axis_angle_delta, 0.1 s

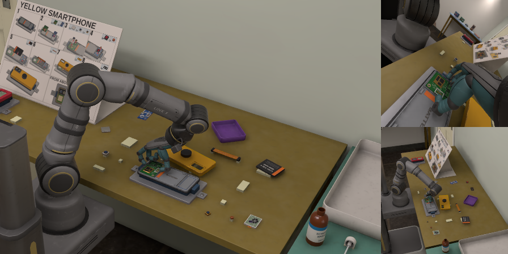R 276 -160 27, -16 0 -99, -2 100 1, 30, tips 13 10 91, 13 69 92, 5 38 55. Base. Camera -825 -854 991, 75 40 -53, 50 -87 6

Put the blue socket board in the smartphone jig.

position: 0.1 0.0 0.1; gripper: 3.2; thumb: 0.0 -0.2 0.0; index: 0.0 0.0 0.0; middle: 0.0 -0.1 0.6
